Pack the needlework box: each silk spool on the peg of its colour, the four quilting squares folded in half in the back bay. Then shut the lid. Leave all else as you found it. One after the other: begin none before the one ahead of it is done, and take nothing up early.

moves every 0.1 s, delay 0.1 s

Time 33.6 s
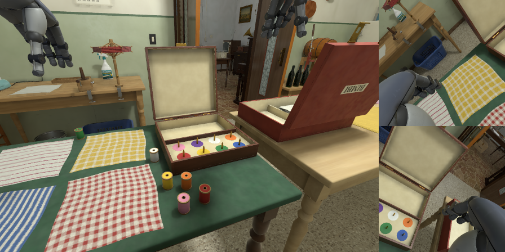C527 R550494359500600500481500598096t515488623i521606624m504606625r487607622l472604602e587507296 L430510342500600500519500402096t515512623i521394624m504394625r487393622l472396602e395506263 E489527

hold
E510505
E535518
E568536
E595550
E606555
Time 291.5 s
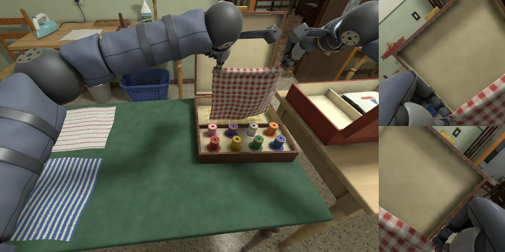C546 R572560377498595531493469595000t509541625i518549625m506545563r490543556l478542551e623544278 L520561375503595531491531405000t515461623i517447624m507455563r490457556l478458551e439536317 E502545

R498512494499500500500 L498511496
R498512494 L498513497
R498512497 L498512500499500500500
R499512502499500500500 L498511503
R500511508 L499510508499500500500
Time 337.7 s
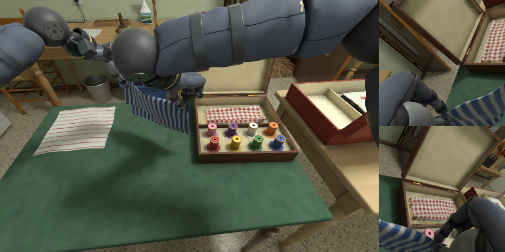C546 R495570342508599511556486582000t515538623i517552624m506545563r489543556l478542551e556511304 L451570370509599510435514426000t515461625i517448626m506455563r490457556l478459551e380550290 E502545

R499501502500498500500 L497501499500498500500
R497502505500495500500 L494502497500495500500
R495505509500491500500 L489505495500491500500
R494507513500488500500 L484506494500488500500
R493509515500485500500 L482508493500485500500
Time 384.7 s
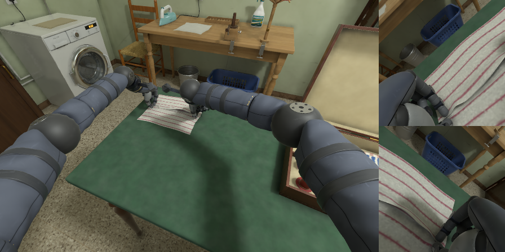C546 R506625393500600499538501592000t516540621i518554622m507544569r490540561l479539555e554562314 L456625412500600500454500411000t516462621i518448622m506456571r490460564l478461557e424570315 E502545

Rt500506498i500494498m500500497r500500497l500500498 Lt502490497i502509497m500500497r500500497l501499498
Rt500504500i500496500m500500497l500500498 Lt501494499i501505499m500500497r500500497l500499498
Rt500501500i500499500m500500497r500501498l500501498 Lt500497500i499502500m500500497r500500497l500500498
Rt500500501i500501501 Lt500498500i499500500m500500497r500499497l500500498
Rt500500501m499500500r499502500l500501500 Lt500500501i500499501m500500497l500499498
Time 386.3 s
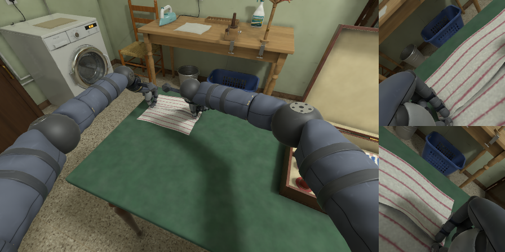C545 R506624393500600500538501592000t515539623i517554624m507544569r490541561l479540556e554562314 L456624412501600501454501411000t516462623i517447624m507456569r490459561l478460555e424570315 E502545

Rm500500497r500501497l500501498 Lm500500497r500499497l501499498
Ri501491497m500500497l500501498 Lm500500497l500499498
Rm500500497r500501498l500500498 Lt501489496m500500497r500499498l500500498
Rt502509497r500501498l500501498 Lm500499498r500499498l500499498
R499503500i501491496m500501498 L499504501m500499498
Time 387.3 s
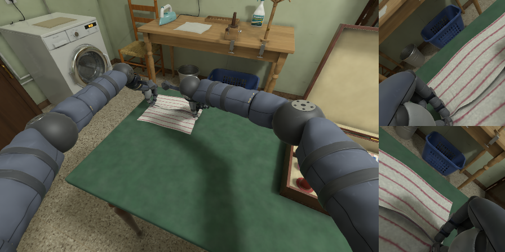C546 R506621392500600499538501592000t514540623i517553624m507545563r489543556l478542551e555560314 L456621411500600500454500411000t515461623i517448624m507455563r490457556l478458551e422568314 E502545

R499485500 L500485499
R499489500 L500490500
R500493500 L500494500
hold
hold
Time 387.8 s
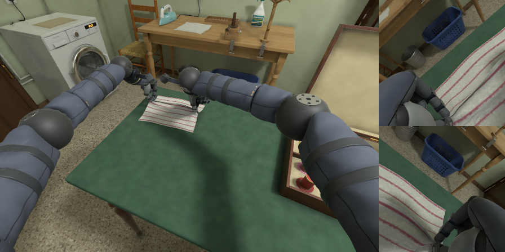C546 R506615393500600499538501592000t514540623i517553624m507545563r489543556l478542551e555557314 L456616411501600500454500411000t515461623i517448624m507455563r490457556l478458551e421566314 E502545

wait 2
R500498500 L501497500
R500494500 L501494500e498493500
R500487500501500500500 L500488500
R500483499 L499482499
R500479499501500499500 L500478499501500500500
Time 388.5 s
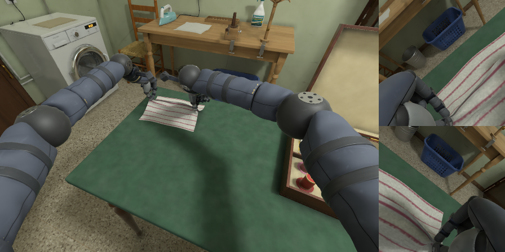C546 R506612393500600500538500592000t514540623i517553624m507545563r489543556l478542551e556555314 L456612411501600500454501411000t515461623i517448624m507455563r490457556l478458551e420563315 E502545

R500476499501501499500 L500476499
R500474499501500500500 L500475498501500499500
R500473498502499500500 L500474497
R501472498502499499500 L500472495501499499500
R502471497501499499500 L500470494501498499500
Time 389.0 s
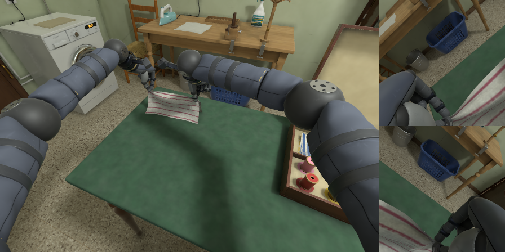C546 R506598392501600503538497593000t514540623i517553624m507545563r489543556l478542551e558547314 L456598410501600502454503411000t515461623i517448624m507455563r490457556l478458551e416558314 E502545

R504472496501497499500 L502472492502498500500
R508474496502496499500 L507474491502497500500
R517478497502495500500e524492497 L515478488501495499500
R524482497502494500500e530495496 L521481486501494499500
R530485497502493500500 L526485484502494499500
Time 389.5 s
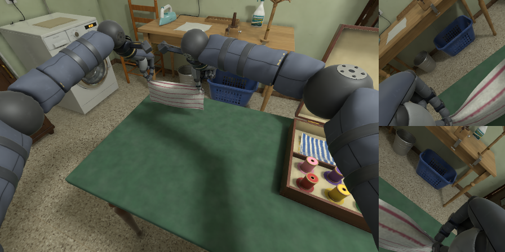C546 R511585391502600506531494595000t514540623i517553624m507545563r489543556l478542551e568541313 L461584405503600505461506408000t515461623i517448624m507455563r490457556l478458551e411553312 E502545

R532486497501492500500 L529486483502493499500e498491500
R533487497501491500500 L530487482502492499500e502490501
R533487497502491499500 L530487481501492500500
R533490497502492499500 L531490481501492500500
R532492497501492500500 L531492481501492499500
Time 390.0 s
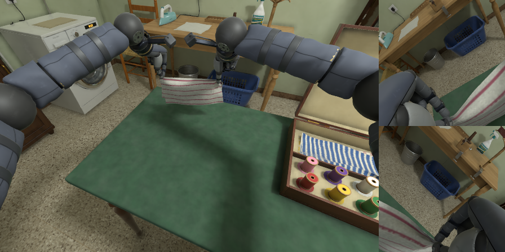C546 R529577389502599510516490598000t514540623i517553624m507545563r489543556l478542551e587539307 L476577396502600509474510404000t515461623i517448624m507455563r490457556l478458551e413548313 E502545

R531495496501491500500 L530495480501491499500
R530496496501490500500 L530496479501491500500
R530498495501491500500 L531497478501491500500
R530498495501491501500 L531498479501491500500e520491505
R527498496501492501500 L528498481501492500500e521492505
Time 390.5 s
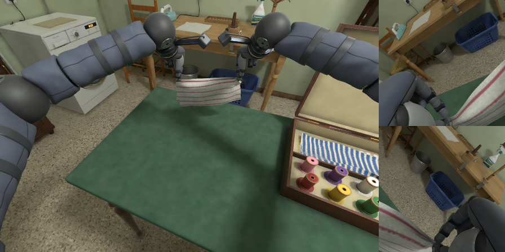C546 R545575387500599512499488599000t514540623i517553624m507545563r489543556l478542551e603541298 L493575385502599512490512401000t515461623i517448624m507455563r490457556l478458551e422546316 E502545

R524498497501493500500 L524498483501493500500
R517499498501495500500 L517499488500495500500
R510499498501497500500 L510499493500496500500
R504499499 L504499497
hold
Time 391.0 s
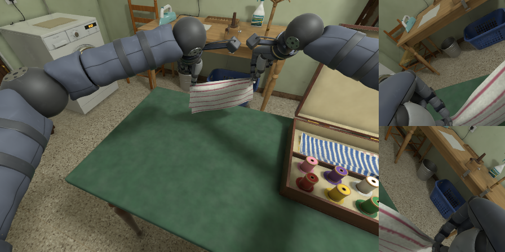C546 R555574386498599514489486598000t514540623i517553624m507545563r489543556l478542551e609542293 L503574378500599514501514401000t515461623i517448624m507455563r490457556l478458551e429544317 E502545

hold
L500500500
hold
R500500500
R500500500500499500500
hold
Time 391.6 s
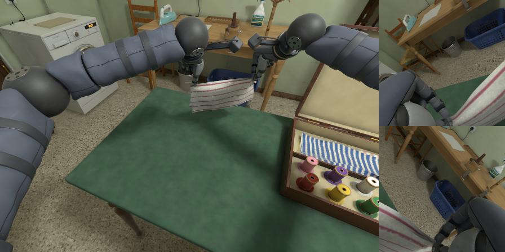C546 R555574386498599514489486598000t514540623i517553624m507545563r489543556l478542551e609542293 L503574378500599513501513401000t515461623i517448624m507455563r490457556l478458551e429544317 E502545

hold
B500500497
B500500489
B500500476
R502500499 L502500499 B500500462
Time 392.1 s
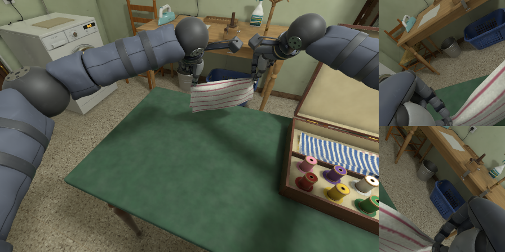C546 R555574386498599514488486598000t514540623i517553624m507545563r489543556l478542551e611543292 L503574378500599513501513401000t515461623i517448624m507455563r490457556l478458551e430544318 E502545

B500500450
R503500499500501500500 B500500440
B500500433
L501499500 B500500428
B500500426
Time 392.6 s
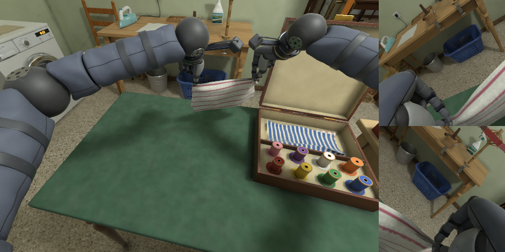C546 R556574385499599514489486598000t514540623i517553624m507545563r489543556l478542551e612542290 L503574378500599513501513401000t515461623i517448624m507455563r490457556l478458551e432544319 E502545

B500500425
L500500499 B500500428
B500500433
B500500441
B500500450
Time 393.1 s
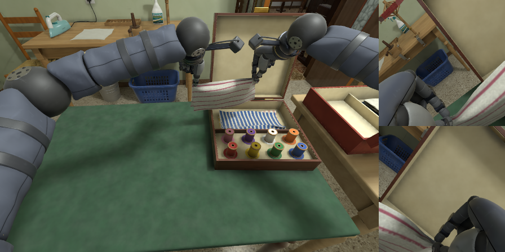C546 R556574385498599514489486598000t515540623i517553624m507545563r489543556l478542551e611542291 L503574378500599513501513401000t515461623i517448624m507455563r490457556l478458551e431544319 E502545

B500500461
L498500500 B500500474
R498499500 B500500488
R496499501 L497500500
hold
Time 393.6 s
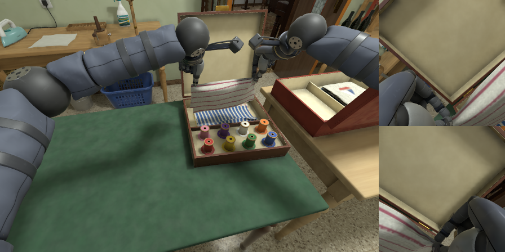C546 R555574386498599514489486598000t515540623i517553624m507545563r489543556l478542551e609542293 L503574378500599513501513401000t515461623i517448624m507455563r490457556l478458551e428544317 E502545

R499500500
hold
hold
R501500500500499500500
hold
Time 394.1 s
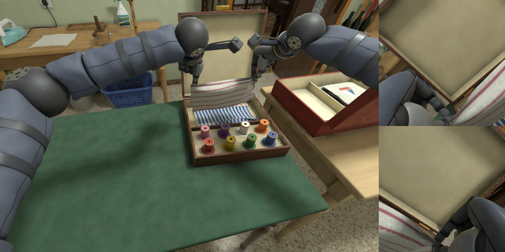C546 R555574386498599514489486598000t515540623i517553624m507545563r489543556l478542551e609542293 L503574378500599513501513401000t515461623i517448624m507455563r490457556l478458551e428544317 E502545

hold
hold
hold
hold
hold
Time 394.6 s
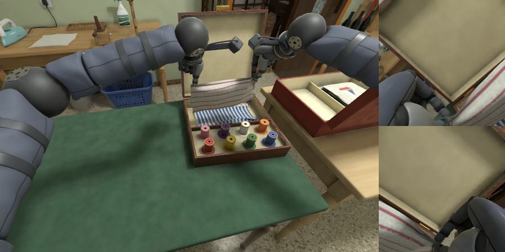C546 R555574386498599514488486598000t515540623i517553624m507545563r489543556l478542551e609543293 L503574378500599513501513401000t515461623i517448624m507455563r490457556l478458551e429544317 E502545

hold
hold
hold
R500500502 L500500502
R501501504501500500500 L501501504501500500500
R502503508 L502502508
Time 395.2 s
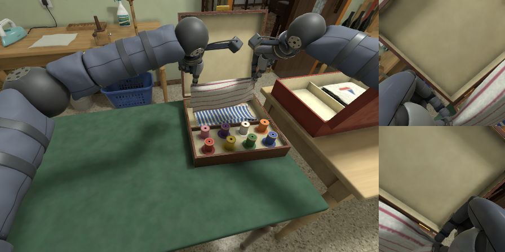C546 R555574387498599514488486598000t515540623i517553624m507545563r489543556l478542551e609543293 L503574379500599514501514401000t515461623i517448624m507455563r490457556l478458551e429545317 E502545

R503505511501500500500 L503502511502500500500
R503505514502500500500 L503502514
R503505515503500500500 L503503515502500500500
R502505515 L503503515503500500500
R503506515502500500500 L503503514503500500500
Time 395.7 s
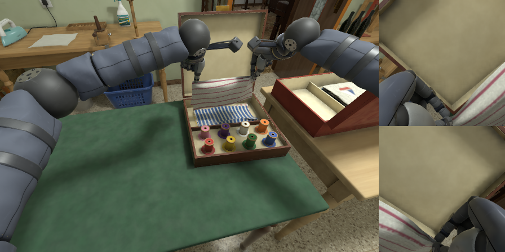C546 R557577394498598517488483598000t515540623i517553624m507545563r489543556l478542551e606545296 L505576386500598517501517402000t515461623i517448624m507455563r490457556l478458551e433546318 E502545

R503506514502500501500 L502504514502500500500
R502507513502500501500 L502505514502500500500
R501507513502500500500 L502505513502500500500
R501508512502501500500 L501506513502500500500
R501508511502500500500 L501507512502500500500
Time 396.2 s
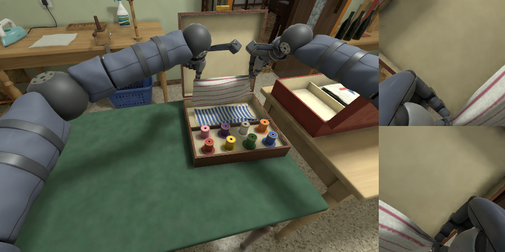C546 R558581402498598520489479597000t515540623i517553624m507545563r489543556l478542551e603547299 L506578394500598521501521402000t515461623i517448624m507455563r490457556l478458551e437548318 E502545

R501508510502500500500 L501507511502500500500
R501508509 L501507509
R500508507501500500500 L500507508501500500500
R500508505501500500500 L500507506501500500500
R500508504 L500508504501500500500
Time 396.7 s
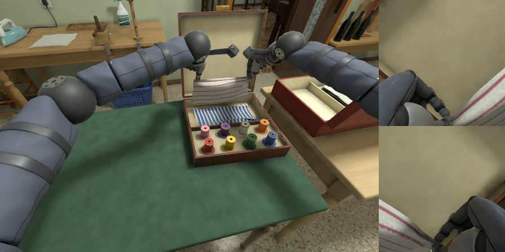C546 R558586406497597523489477597000t515540623i517553624m507545563r489543556l478542551e600550301 L506582399500597523501523403000t515461623i517448624m507455563r490457556l478458551e440550318 E502545

R500507503501500500500 L500508503501500500500e500502500
R500507503501500500500 L499507503501500500500
R500505502 L499505502
R499504501 L500503501
hold
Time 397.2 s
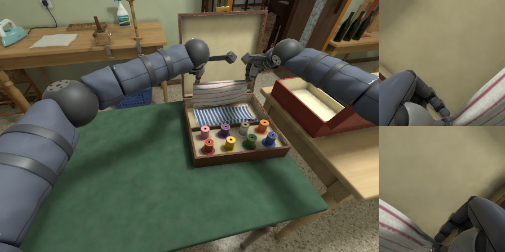C546 R558589408497597524489476597000t515540623i517553624m507545563r489543556l478542551e599552301 L506586401500597524501524403000t515461623i517448624m507455563r490457556l478458551e440552318 E502545

L500500500
hold
hold
hold
hold
R500500500 L500501500
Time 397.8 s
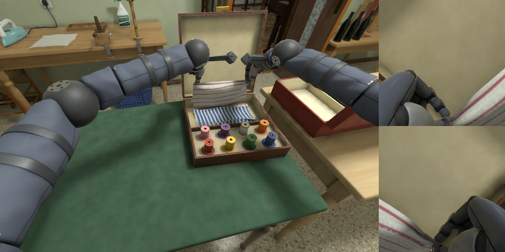C546 R558590408497597524489476597000t515540623i517553624m507545563r489543556l478542551e599552301 L506586401500597524501524403000t515461623i517448624m507455563r490457556l478458551e440552319 E502545

R500502500 L500502500
R500505499 L500505499
R500507499 L500507499
R501507499 L500508499
R500508499 L500508498
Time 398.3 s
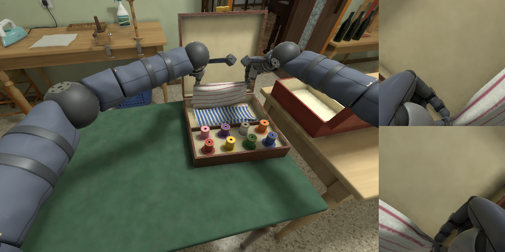C546 R558592408497597524489476597000t515540623i517553624m507545563r489543556l478542551e600553301 L506589401500597524501524403000t515461623i517448624m507455563r490457556l478458551e440554318 E502545

R500508499 L500508498
R500508499 L500508498
R500507498 L500508498499500500500
R501507498499500500500 L500508497
R501508497 L501508497499500500500
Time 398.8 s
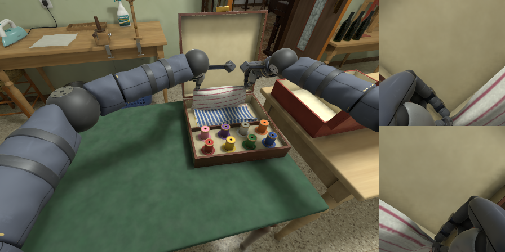C546 R558596407497597523489476597000t515540623i517553624m507545563r489543556l478542551e600555301 L506593399500597523501523403000t515461623i517448624m507455563r490457556l478458551e439556318 E502545

R500508496498500500500 L501509496498500500500
R501508496498500500500 L501508495498500500500
R501508495498500500500 L501508494498500500500
R501508494497500499500 L500508493497500500500e498500500
R501507494497500499500 L501508493497500500500
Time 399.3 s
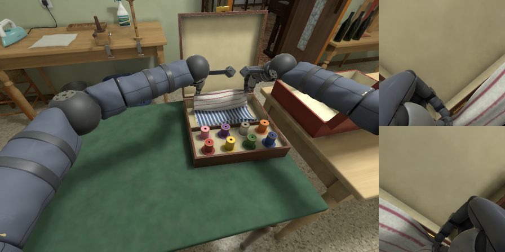C546 R559601405498598520489480597000t515540623i517553624m507545563r489543556l478542551e601556300 L507598397500598520501520402000t515461623i517448624m507455563r490457556l478458551e439558318 E502545

R500507494497500500500 L501507494497500500500
R501507493497500500500 L501508493497500500500
R501507493497500500500 L501508492497500500500
R501507493497500500500 L501507492
R501506493 L501506492498500500500
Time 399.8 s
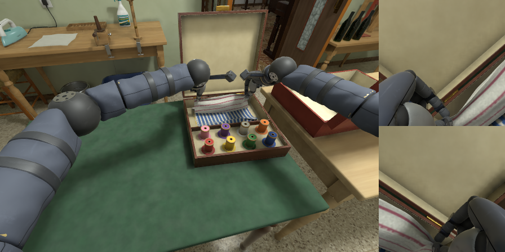C546 R559604401498599514489486598000t515540623i517553624m507545563r489543556l478542551e602557299 L507602393500599514501514401000t515461623i517448624m507455563r490457556l478458551e438559318 E502545

R501506493498500499500 L501507492497500500500
R501506492497500499500 L501507492497500500500
R501506492 L501506492498500500500
R501506493498500500500 L501506493498500500500
R501506493497500500500 L501506492498500500500i501508497
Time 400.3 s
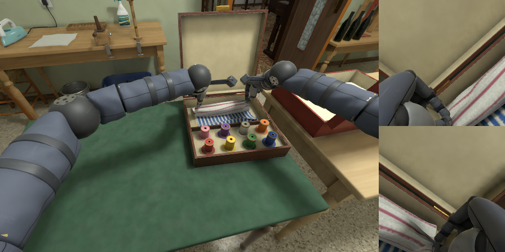C546 R560608397499599510489490599000t515540623i517553624m507545563r489543556l478542551e604557298 L508606388500599510501510401000t515459623i517449624m507455563r490457556l478458551e438561318 E502545

R501505492 L502506492498500500500
R501504492498500500500 L501506493498500500500t500500502i500499502m499501512r500502510l501503509
R501504493498500500500 L501505493497500500500
R501504493498500500500 L501504493t500498501i500501501
R501504493498500499500 L501504493498500500500t500496499i500504499m500500502l500500501
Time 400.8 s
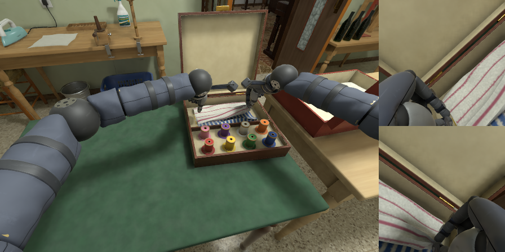C546 R561610393499600506489494599000t515540623i517553624m507545563r489543556l478542551e606558296 L509609384500600506501506400000t515460625i517447626m506456573r490460565l479461559e437562318 E502545

R501503494498500499500 L501504494498500500500t501490497i501510497m500500498r500500498l500500498
R500501497 Lt501491497m501500497r500500497
Lt501495499i501503499m500500497l500500497
Lm500500497r500500498l500499498
Lt500496499i500501500m500500499r499500500l500499500
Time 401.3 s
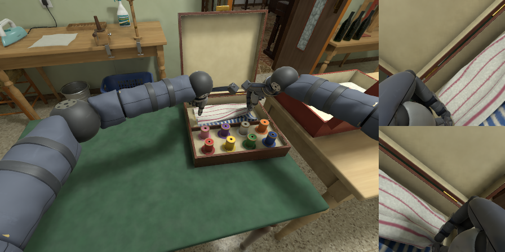C546 R561611391500600504489496599000t515540623i517553624m507545563r489543556l478542551e606558296 L509610382500600504501504400000t514461625i517449625m506456570r490460563l479460557e437563318 E502545

Lt501497499i500499500m500500502r500500501l500500502
Lt501496499r500500502
Lt500495498i500502499
Lt500497499i500499500m500500501r500500501
Lm500500501r500500501l500500501
Lm500500501r500500501
Lm500500501r500500501
hold
R500500499
R500501499 L500498500
R501502498 L500496500
R501502497499500500500 L500494499i500498500
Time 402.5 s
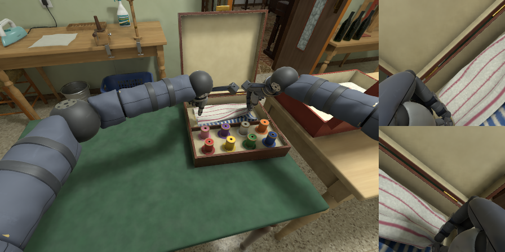C546 R561612390500600504489496599000t515540623i517553624m507545563r489543556l478542551e607558296 L509609382500600504501504400000t514461625i517450625m506456574r490460566l478461559e437562318 E502545

R500502497 L500493499
R500503496499500500500 L499492500
R500503496 L499492500
R500503497499500500500 L500493500t500497499
R500502497 L500494500
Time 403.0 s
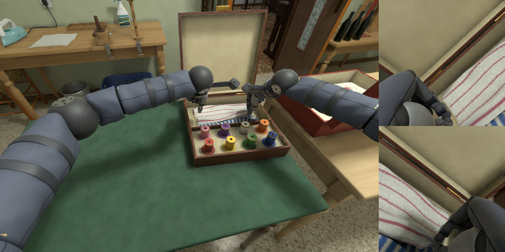C546 R561613388500600502489498599000t515540623i517553624m507545563r489543556l478542551e607558295 L509606382500600504501504400000t514461625i517450625m506456574r490460566l478461559e437561318 E502545

R500501498 L500496500
R500501499 L500498500
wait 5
Rt501507497i501492497m500500501
Rt501501499i500499499m500498503r500499503l501498502
Rt501493501i499507501m500499508r500499504l502497504
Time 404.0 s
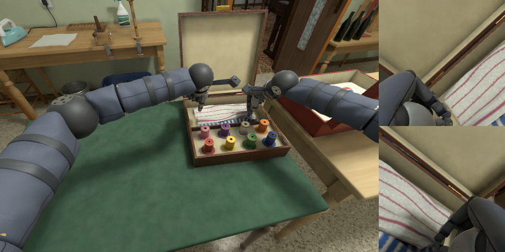C546 R561614388500600502489498599000t515540623i517553624m507545563r489543556l478542551e608558295 L509604382500600504501504400000t514461625i517450625m506456574r490460566l478461559e437560318 E502545

Rt500490501i498511501m500499509r501498508l501498507
Rt500490502
Rt500495501m499499503r500499505
Rm499500502l500500502
hold
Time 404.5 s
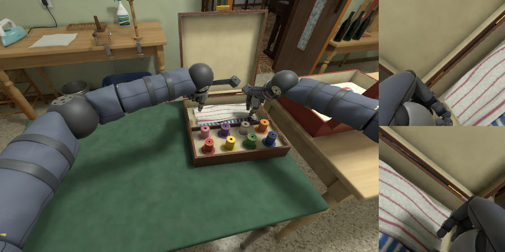C546 R561614388500600502488498599009t515529624i515564625m506543574r490540566l479539559e608558295 L509604382500600504501504400000t514461625i517450625m506456574r490460566l478461559e437560318 E502545

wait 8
R500498500 L500499499
R501497500 L500497499
R501496500 L499496499
R501495499 L499495499
R501493500 L498493499
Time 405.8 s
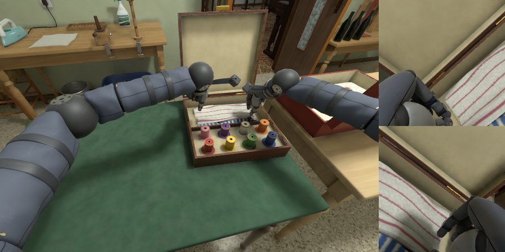C546 R562612388500600502488498599010t515529624i515564625m506544574r490540566l479539560e608558295 L509603382500600504501504400000t514461625i517450625m506456574r490460566l478461559e437560318 E502545

R501492500 L498491498501500500500
R501492500 L498491498
R501493500 L498491499501500500500
R501492500 L498491499
R501490500 L498491498501500500500
